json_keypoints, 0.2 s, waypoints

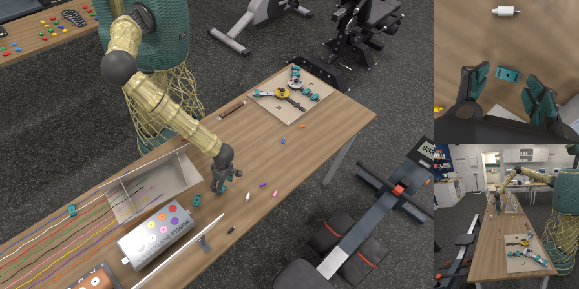R 757 -510 57, 0 0 -100, -3 -100 0, 74. Base. Camera 1095 -1101 1232, -32 52 -79, 85 53 0
{"arm": {"points": [757.2, -510.3, 177.4, 758.8, -463.3, 57.4, 755.7, -557.3, 57.4]}, "base": [0.0, 0.0, 0.000]}

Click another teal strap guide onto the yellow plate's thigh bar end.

{"arm": {"points": [756.9, -511.5, 157.7, 758.6, -467.2, 37.8, 755.6, -555.7, 37.7]}}
